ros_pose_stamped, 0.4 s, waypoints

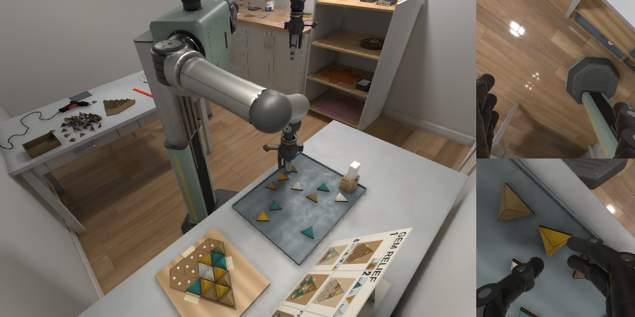R 416 -131 908, 0 1 -100, -25 97 1, 26, tips 0 -22 145, 23 21 146, 0 21 147, -23 102 129. L 367 424 1194, 0 0 -100, 0 -100 0, 126, tips 0 76 145, 23 -74 147, 0 -74 147, -23 -74 147. Base. Camera 465 -870 1653, -24 69 -68, 96 26 -7
right_pose: {position: {x: 0.4155, y: -0.1307, z: 0.9083}, orientation: {x: 0.125, y: -0.992, z: -0.004, w: 0.001}}
right_gripper: {position: 0.0255}
right_thumb: {thumb_x: 0.0000, thumb_y: -0.0223, thumb_z: 0.1447}
right_index: {index_x: 0.0230, index_y: 0.0215, index_z: 0.1464}
right_middle: {middle_x: 0.0000, middle_y: 0.0209, middle_z: 0.1469}
right_ring: {ring_x: -0.0230, ring_y: 0.1024, ring_z: 0.1292}
left_pose: {position: {x: 0.3668, y: 0.4240, z: 1.1936}, orientation: {x: 1.000, y: 0.000, z: -0.001, w: 0.001}}
left_gripper: {position: 0.1261}
left_thumb: {thumb_x: 0.0000, thumb_y: 0.0757, thumb_z: 0.1449}
left_index: {index_x: 0.0230, index_y: -0.0740, index_z: 0.1466}
left_middle: {middle_x: 0.0000, middle_y: -0.0740, middle_z: 0.1466}
left_ring: {ring_x: -0.0230, ring_y: -0.0740, ring_z: 0.1466}
base: {forward: 0.0000, left: 0.0000, turn_left: 0.000}

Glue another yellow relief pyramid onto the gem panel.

right_pose: {position: {x: 0.4130, y: -0.1315, z: 0.8777}, orientation: {x: 0.125, y: -0.992, z: -0.003, w: 0.001}}
right_gripper: {position: 0.0253}
right_thumb: {thumb_x: 0.0000, thumb_y: -0.0216, thumb_z: 0.1446}
right_index: {index_x: 0.0230, index_y: 0.0211, index_z: 0.1468}
right_middle: {middle_x: 0.0000, middle_y: 0.0210, middle_z: 0.1468}
right_ring: {ring_x: -0.0230, ring_y: 0.1024, ring_z: 0.1296}
left_pose: {position: {x: 0.3668, y: 0.4237, z: 1.1937}, orientation: {x: 1.000, y: 0.000, z: -0.001, w: 0.001}}
base: {forward: 0.0000, left: 0.0001, turn_left: 0.000}
